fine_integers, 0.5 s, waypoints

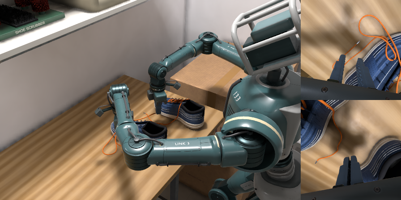R 468 -78 114, 1 -2 -100, -65 76 -2, 3. L 526 136 121, 0 1 -100, 41 -91 -1, 24. Base. Camera 24 884 919, 37 -73 -57, -90 -43 -3
46803,-7800,11439,10906,-29459,282,287,52602,13583,12142,-30609,-6585,17,2447,0,0,0

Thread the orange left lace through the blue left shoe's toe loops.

39149,-10335,9439,4613,-30994,281,0,52365,12917,7642,-31306,311,-12,2447,2,4,-5
